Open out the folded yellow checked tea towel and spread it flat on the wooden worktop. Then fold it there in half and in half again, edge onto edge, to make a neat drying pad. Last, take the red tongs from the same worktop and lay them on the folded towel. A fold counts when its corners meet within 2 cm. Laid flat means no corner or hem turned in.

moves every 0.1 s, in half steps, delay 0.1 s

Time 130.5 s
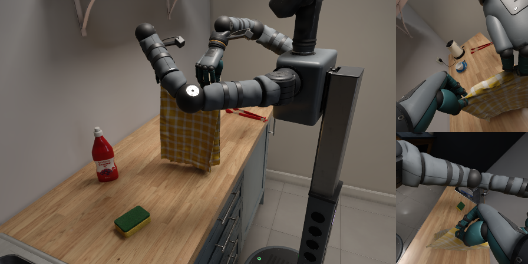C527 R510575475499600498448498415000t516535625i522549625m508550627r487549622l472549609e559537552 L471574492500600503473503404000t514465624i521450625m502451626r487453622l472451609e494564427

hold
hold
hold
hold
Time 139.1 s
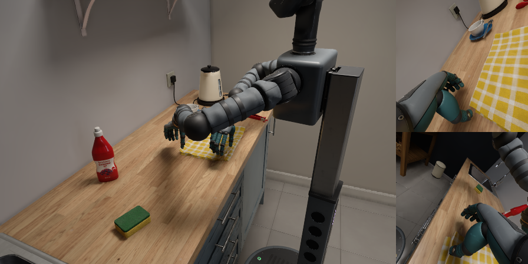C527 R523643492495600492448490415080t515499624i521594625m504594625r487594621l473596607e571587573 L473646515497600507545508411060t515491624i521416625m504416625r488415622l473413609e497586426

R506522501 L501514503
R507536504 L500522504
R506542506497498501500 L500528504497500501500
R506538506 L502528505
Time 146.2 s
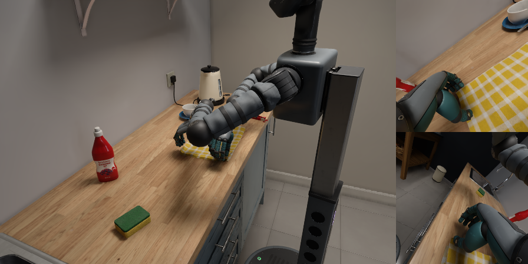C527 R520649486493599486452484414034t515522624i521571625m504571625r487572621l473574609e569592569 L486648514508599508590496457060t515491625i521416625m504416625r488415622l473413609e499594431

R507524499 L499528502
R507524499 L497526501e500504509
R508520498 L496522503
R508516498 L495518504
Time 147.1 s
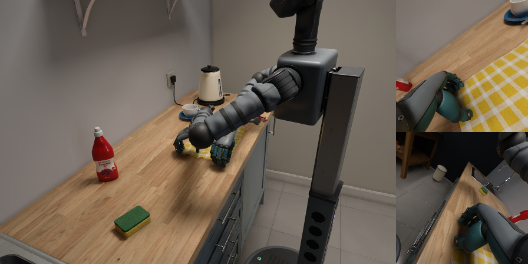C527 R522656485492599486452484413033t514523624i521571625m504571625r487572621l473574609e570596567 L484656515508599509591497458059t515491625i521416625m504417625r488415622l473413609e500597433

Lm500497502
hold
Rt501499500 Lm500496502
Lm500496501
R504502500 L504502500
R504490500 L503492499m500495501
R504474502t502498501 L503474499
R502448501t501499500 L503448499
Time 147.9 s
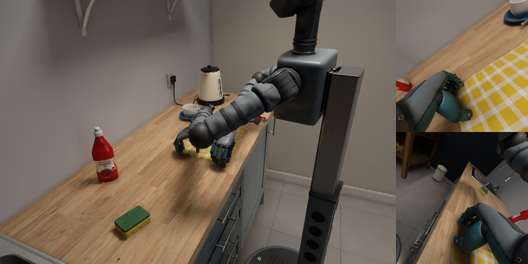C527 R522655485493599487452485413034t515523624i521571625m504571625r487572621l473574609e570596568 L484655515508599508590496458060t515491625i521416625m504415626r488415622l473413609e500596433

R504432500t499500500 L504432500m500502499
R505442498 L504440500
R504460497t499501500e492472507 L504460500
R503480499 L503480499m500501500
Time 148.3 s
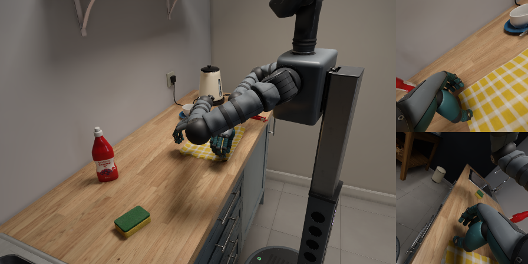C527 R522643485492599486452484414034t515522625i521571625m504571625r487572621l473574609e569590570 L484643515508599508590496458060t515491625i521416625m504414625r488415622l473413609e498592432

hold
hold
L504500502
R505500503t500497500i500502500m500503500r500503500l500503500
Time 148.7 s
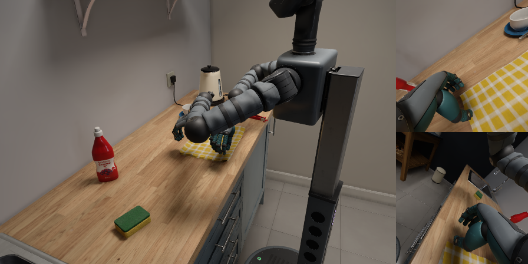C527 R522641485492599486452484414034t515523625i521571625m504571625r487572621l473574609e569588570 L484641515508599508591496458060t515491625i521416625m504415625r488415622l473413609e498591432

R508498511t500491500i500508500m500509500r500509500l500508500 L497508496493502501500
R512496525t500486500i500513500m500514500r500514500l500513500 L490516493486506501500
R521494550t500484500i500516500m500516500r500516500l500512500 L485524490481510501500
R527492572 L482528488477512501500
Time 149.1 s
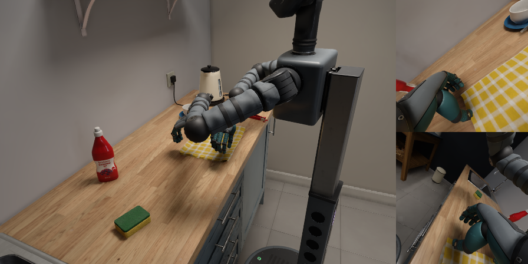C527 R524640491492599486452484414060t515510625i521584625m504585625r487585621l472587609e573586575 L482644513508600499589492454060t515491625i521416625m504415625r488415622l473413609e497591434

R533490586 L483528489477514501500
R537488595l500503499 L487528491480512503500
R538488598l500503499 L495524493487506502500
R536488597 L503520495
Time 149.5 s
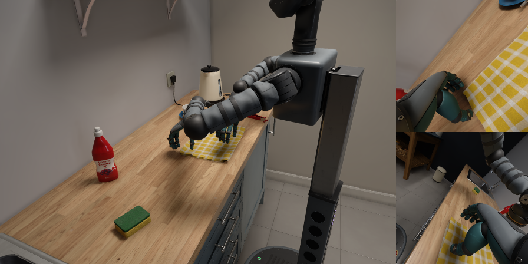C527 R531638512492599486452484414071t515504625i521590625m504590625r487591621l472591608e590581585 L479650510507598484585486449060t515491625i521416625m504415625r488415622l473413609e497592438

R537490595 L507518495e501502503
R537492595 L507518495
R536496597501502498500 L506512497
R535500599504506497500 L509510496502500501500
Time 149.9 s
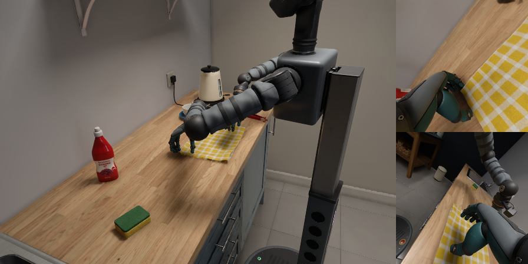C527 R538636530492599486452484414072t515504625i521590625m504590625r487591621l472592608e605579589 L479654510506598483585486449060t515491625i521416625m504415625r488415622l473413609e497592437

R535504599504508497500e561484501 L509510496505500507500
R534506596504508497500 L507510495509500516500
R534506596504510497500 L507510495510500519500
R535508594504510497500 L506510497509500516500
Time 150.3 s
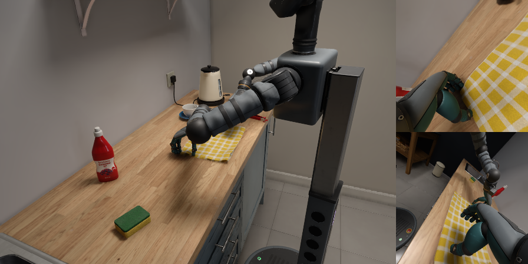C527 R545637552493599488446486417072t515504625i521590625m504590625r487591621l472592608e620576589 L481656509498599488586495449060t515491625i521416625m504415625r488415622l473413609e498594435

R534508596505510496500 L504508497507500508500
R534510596505510496500 L502506496t501500500
R532508597505510498500 L500506496500500500500t502500500
R533508595504510497500
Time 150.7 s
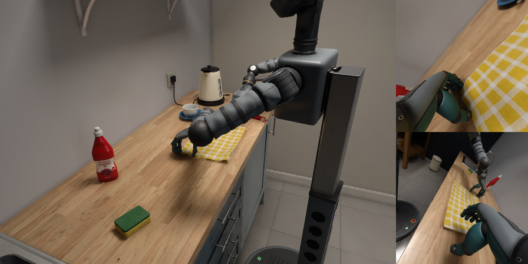C527 R553639574494599491440489421072t515504625i521590625m504590625r487591621l472592608e628575588 L481656510493599492586502448060t513491624i521416625m504415625r488415622l473413609e499596434

R533508595505510496500 Lt503500500
R534508593505510496500e492496502 Lt503499500
R531506585504510497500
R525504575504508497500
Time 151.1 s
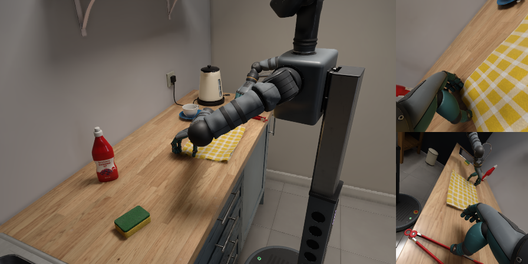C527 R561641598495600494433492426072t515504625i521590625m504590625r487591621l472592608e629574588 L481656510493599492586502448061t514491624i521416625m504415625r488415622l473413609e499596434

R519504553504506497500 Lt503499501
R511504531 Lt504499501
R505502512503502499500
hold
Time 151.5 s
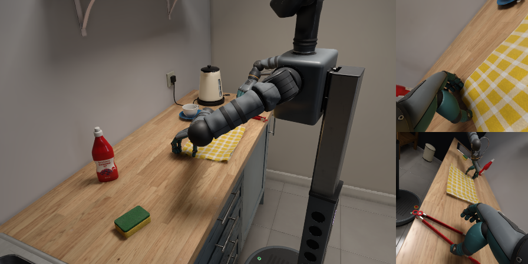C527 R563642607496600495431494428072t515504625i521590625m504590625r487591621l472592608e627575588 L481656510493599492586502448061t514491624i521416625m504415625r488415622l473413609e499595434

R502498496
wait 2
Lt504498500
R497498496
hold
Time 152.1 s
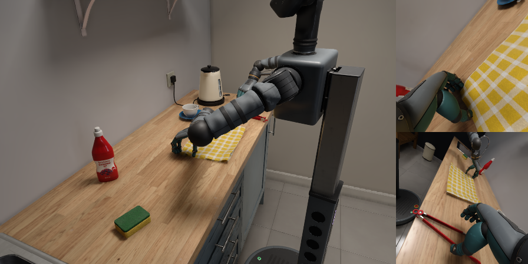C527 R564642607496600496430495429072t515504625i521590625m504590625r487591621l472592608e627575588 L481656509493599492586502448061t514491625i521416625m504415625r488415622l473413609e499595434

R498498495
hold
hold
R501498498 Lt504498500
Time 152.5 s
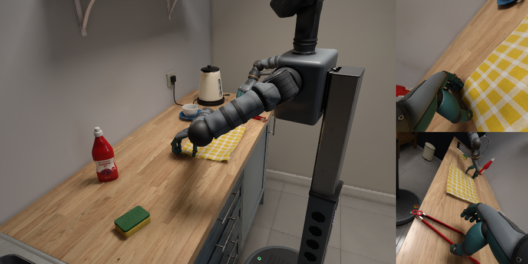C527 R563642607496600496430495429072t515504625i521590625m504590625r487591621l472592608e627575588 L481656509493599492586502448060t515491624i521416625m504415625r488415622l473413609e499595434

L502508496500500500500
L501508498497500496500
L499508497497498494500
L500508496499492497500
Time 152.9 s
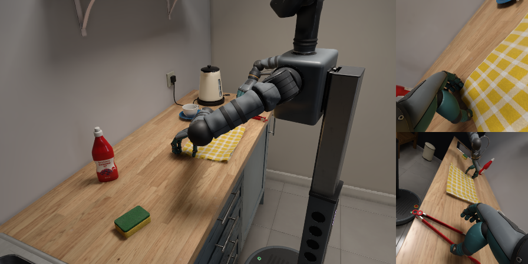C527 R563641607496600496430495429072t515504625i521590625m504590625r487591621l472592608e627575588 L481657510495599490586499448060t516491624i521416625m504415625r488415622l473413609e499595434

L499508493500488500500
L500508491500488500500i500499500
L500508491498488499500
L500508491498488499500i500499500
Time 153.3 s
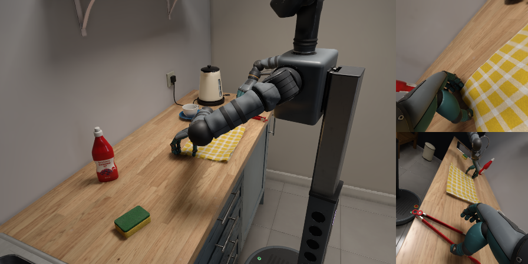C527 R563641607496600496430495429072t515504625i521590625m504590625r487591621l472592608e627575588 L480657509496599490590499456059t517490624i521416625m504415625r488415622l473413609e499596436

Lt501500501
L501508494500496500500
L501504494t500500501i500498501
L501500494i500499500
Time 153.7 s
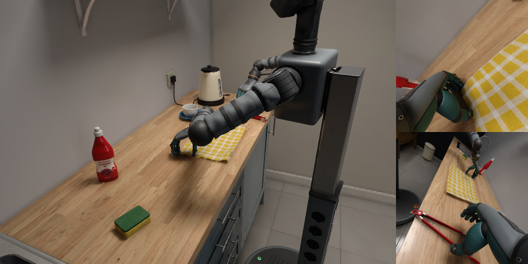C527 R563641607496600496430495429072t515504625i521590625m504590625r487591621l472592608e627575588 L480656509496599490591499459060t517490625i521416625m504415625r488415622l473413609e499597436

L500492496i500501500
L497482496t499500500i500499500r500502500l500502500
L496470500500500500500t499494499i500502500m500502500r500505500l500504500
L493462501t499487499i500505500m500504500
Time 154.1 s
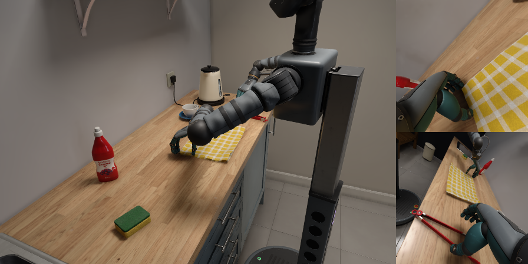C527 R563641607496600496430495429072t515504625i521590625m504590625r487591621l472592608e627575588 L480654508497599490591499459060t516490625i521415626m504415625r488416622l473415609e499596436

L493454501t500484497i500508499m500505499l500503500e488476505
L493448501t499506500i500499500m500498500r500496500l500496500e488472505
L495452502m500497500l500496500
L496466498
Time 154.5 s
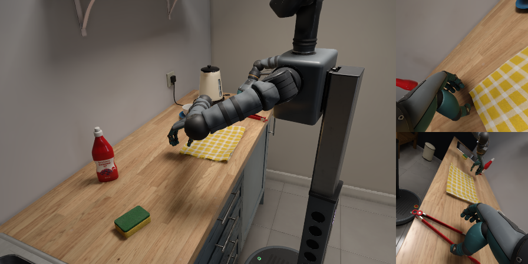C527 R563641607496600496430495429072t515504625i521590625m504590625r487591621l472592608e627575588 L478644509497599490591499459049t515482624i521419625m504418625r488417622l473415610e497591436

L499480497t500505500m500499500
L499492497
hold
hold
hold
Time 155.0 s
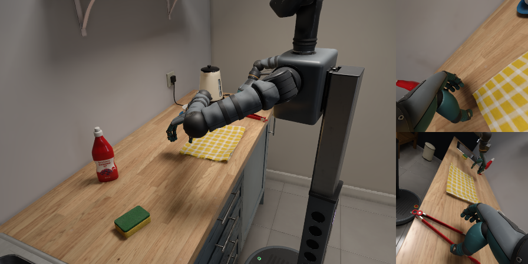C527 R563641607496600496430495429072t515504625i521590625m504590625r487591621l472592608e627575588 L477640510497599490591499459059t515490624i521416626m504416625r488415622l473414609e496589436

hold
hold
L498500495
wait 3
L497500485t500505500i500495500m500495500r500495500l500498500
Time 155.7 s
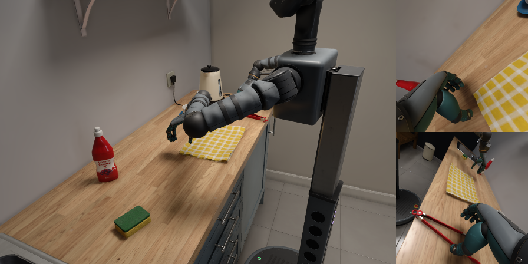C527 R563641607496600496430495429072t515504625i521590625m504590625r487591621l472592608e627575588 L477640509497599490591499459059t515490624i521416626m504416625r488415622l473414609e496589436

L492500468500502500500t500511500i500489500m500490500r500490500l500493498
L484496446503504499500m500490500r500490500l500493498
L476494423503506499500t500507500l500493497
L470494409503508499500
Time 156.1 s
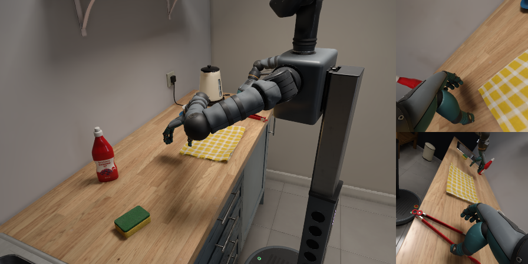C527 R563641607496600496430495429072t515504625i521590625m504590625r487591621l472592608e627575588 L474640499497600491590499457080t515501625i521406626m504406625r488405622l472405607e498586424

L467494400504510497500i500499500
L467492398504510497500
L467494398503510499500
L467494398503510499500
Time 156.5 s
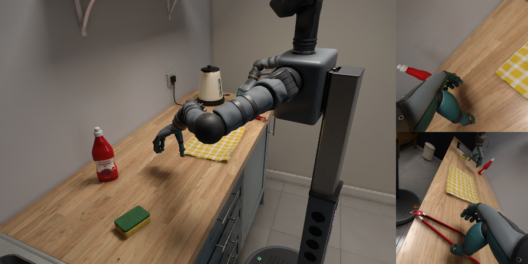C527 R563641607496600496430495429072t515504625i521590625m504590625r487591621l472592608e627575588 L466638477498600493587499450082t515502625i521405626m504405625r488404622l473407608e508576404

L467492398503508499500
L467492398503508499500
L467494398501510498500
L466494400501510498500
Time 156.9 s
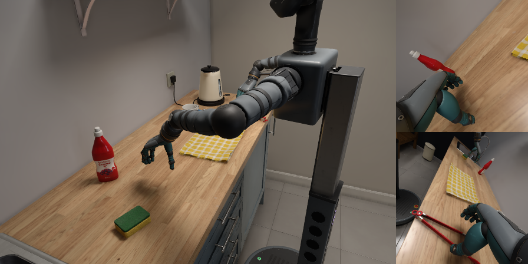C527 R563641607496600496430495429072t515504625i521590625m504590625r487591621l472592608e627575588 L460637457498600495583499445082t515502625i521405626m504405625r488404622l473407608e516568394

L467494400504510497500
L468494399503510499500e522488485
L467492398503510499500e516496491
L467492400503510499500e507504495
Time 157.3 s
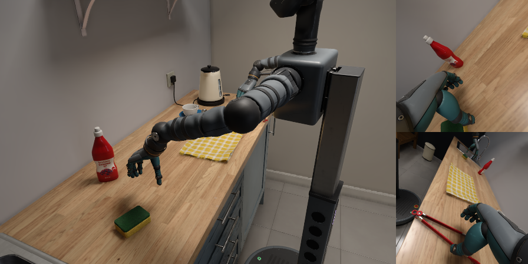C527 R563641606496600496430495429072t515504625i521590625m504590625r487591621l472592608e626575588 L452636435499600497579499439082t515502625i521405626m504405625r488404622l473407608e523562390

L469494401503510499500
L472494410503510499500
L475494420503510499500
L480494444
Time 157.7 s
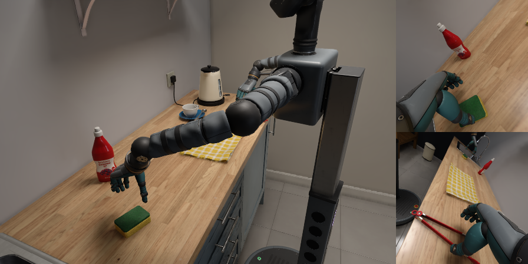C527 R563641606496600496430495429072t515504625i521590625m504590625r487591621l472592608e627575588 L445634414500600500575500434082t515502625i521405626m504405625r488404622l473407608e523564389

L491496466500504500500
L498498483
hold
hold
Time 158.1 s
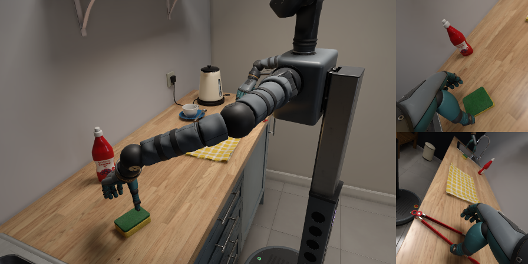C527 R563641606496600496430495429072t515504625i521590625m504590625r487591621l472592608e627575588 L443634408500600500573500432082t515502625i521405626m504405625r488404622l473407608e521566391

hold
hold
hold
L504498500
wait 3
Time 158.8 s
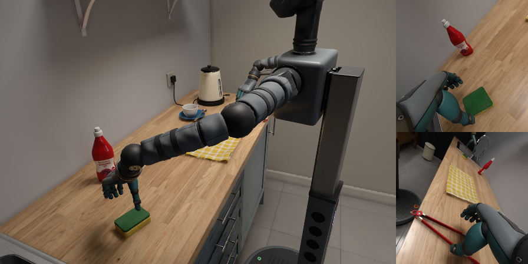C527 R563641606496600496430495429072t515504625i521590625m504590625r487591621l472592608e627575588 L443634408500600500573500432082t515502625i521405626m504405625r488404622l473407608e521566391

R503504499t500502500i500498500m500499500r500499500 L504508502
R504510497t501507500i500496500m500498500 L505520503
R505522498t500501500i500499500m500499500 L506538506
R507530499i500501500 L508550507
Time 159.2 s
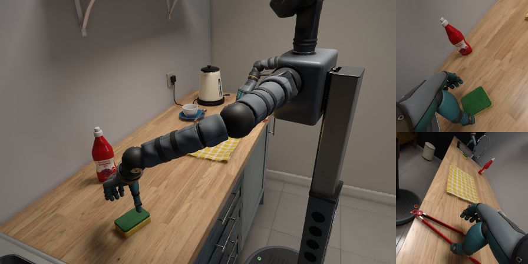C527 R563643606496600496430495429066t515507625i521587625m504589625r487590621l472592608e626576588 L443637408500600500573500432082t515502625i521405626m504405625r488404622l473407608e521566391

R505530498t500497500 L507550504499500502500
R504530497 L506546501
R503530499 L504542500
R504530500 L504540502
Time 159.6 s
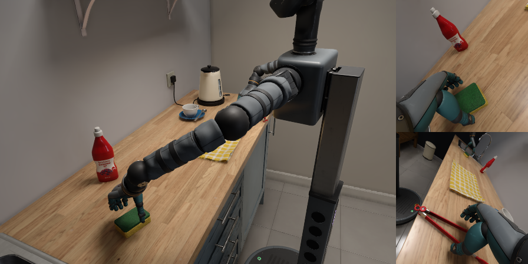C527 R564650606496600496430495429069t515505625i521589625m504589625r487590621l472592608e625578588 L444648409500600500573500432082t515502625i521405626m504405625r488404622l473407608e518569393

R503526499 L503532499
R503520499 L503524499
R503510499
L503502499
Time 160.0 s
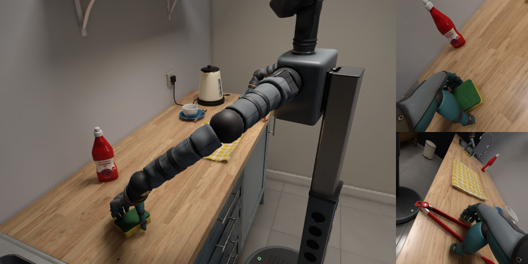C527 R564655606496600496430495429069t515505625i521589625m504589625r487590621l472592608e623581588 L444655409500600500573500432082t515502625i521405626m504405625r488404622l473407608e515572395

hold
R503500499
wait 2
R504500502 L504498502
L503498504
hold
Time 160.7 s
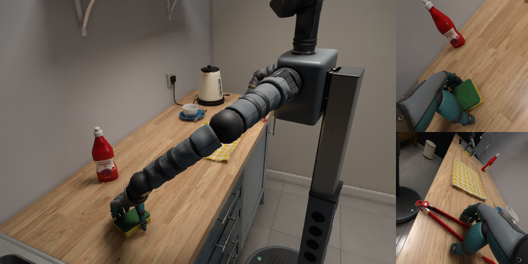C527 R564655606496600496430495429069t515505625i521589625m504589625r487590621l472592608e623581588 L444655409500600500573500432082t515502625i521405626m504405625r488404622l473407608e515572396

R503500499
hold
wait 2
Rt500504500i500494500m500495500r500494500l500492501 Lt500495500i500505500m500506500r500506500l499507501
Lt500490500i500510500m500511500r500511500l499512501
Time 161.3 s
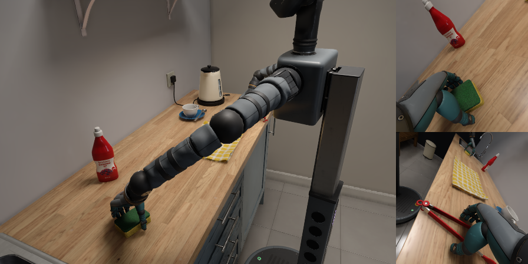C527 R564655606496600496430495429069t515505625i521589625m504589625r487590621l472592608e623581588 L444655410500600500573500432082t515502625i521405626m504405625r488404622l473407608e515572396

Rt500504500i500494500m500495500r500495500l500493501 Lt500489500i500511500m500512500r500512500l499512501
Rt500504500i500495500m500495500r500495500l500495500 Lt500490500i500511500m500512500r500512500
Ri500495500m500495500r500495500l500495500 Lt500490500i500511500m500511500r500511500l500501499
Rt500504500i500495500m500495500r500495500 Lt500490500i500509500m500505500r500505500l500502500
